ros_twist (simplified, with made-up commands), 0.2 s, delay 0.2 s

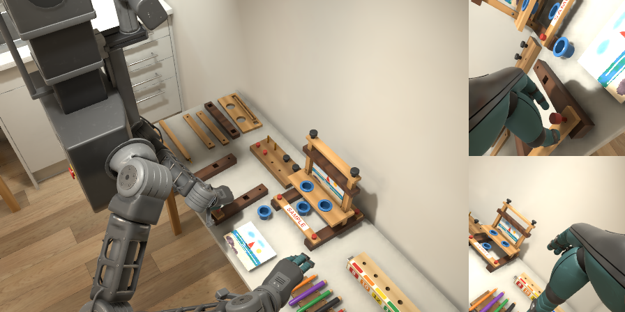R 236 -562 372, 39 14 -91, 86 30 41, 96, tips 15 -12 123, 21 106 124, 4 106 125, -13 107 122. L 302 -87 79, -6 42 -90, -100 0 7, 22, tips 15 -21 124, 15 -73 126, 7 -43 74, -10 -40 66. Base. Camera -114 -946 1366, 34 59 -73, 85 -53 -3

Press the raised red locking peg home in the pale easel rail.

right_twist: {linear: {x: 0.000, y: 0.000, z: 0.000}, angular: {x: 0.00, y: 0.00, z: 0.00}}
right_gripper: {position: 0.096}
right_thumb: {thumb_x: 0.000, thumb_y: 0.000, thumb_z: 0.000}
right_index: {index_x: 0.000, index_y: 0.000, index_z: 0.000}
right_middle: {middle_x: 0.000, middle_y: 0.000, middle_z: 0.000}
right_ring: {ring_x: 0.000, ring_y: 0.000, ring_z: 0.000}
left_twist: {linear: {x: -0.011, y: 0.001, z: 0.020}, angular: {x: -0.19, y: -0.04, z: 0.02}}
left_gripper: {position: 0.022}
left_thumb: {thumb_x: 0.000, thumb_y: 0.000, thumb_z: 0.000}
left_index: {index_x: 0.000, index_y: 0.000, index_z: 0.000}
left_middle: {middle_x: 0.000, middle_y: 0.000, middle_z: 0.000}
left_ring: {ring_x: 0.000, ring_y: 0.000, ring_z: 0.000}
cmd_vel: {linear: {x: 0.000, y: 0.000}, angular: {z: 0.00}}
